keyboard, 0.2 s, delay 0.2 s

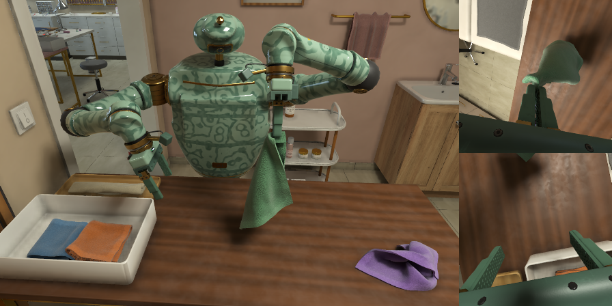R -189 504 681, 35 94 -2, -5 0 -100, 100. L 116 330 655, -2 91 -40, 4 40 91, 4. Base. Camera 686, 0 51 86, 100 0 0

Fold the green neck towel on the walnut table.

L> x3
